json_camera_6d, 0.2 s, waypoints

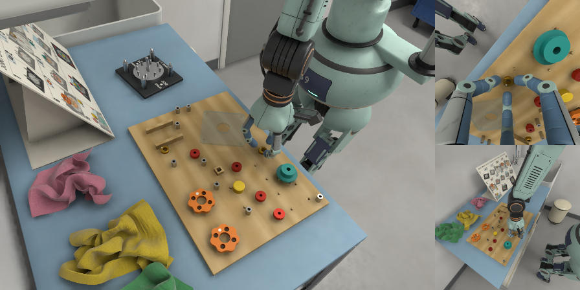R 111 -1 752, -6 64 77, -70 52 -48, 28, tips 0 -22 147, 19 11 146, -19 11 146. Base. Camera 606, 6 -64 -77
{"arm": {"position": [0.111, -0.001, 0.752], "rotation": [0.709, 0.569, -0.416, -0.702, 0.521, -0.485], "gripper": 0.028, "thumb": [0.000, -0.022, 0.147], "index": [0.019, 0.011, 0.146], "middle": [-0.019, 0.011, 0.146]}, "base": [0.000, 0.000, 0.000]}

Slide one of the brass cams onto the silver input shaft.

{"arm": {"position": [0.111, 0.006, 0.759], "rotation": [0.717, 0.563, -0.411, -0.695, 0.527, -0.489], "gripper": 0.028, "thumb": [0.000, -0.022, 0.147], "index": [0.019, 0.011, 0.146], "middle": [-0.019, 0.011, 0.146]}, "base": [0.000, 0.000, 0.000]}
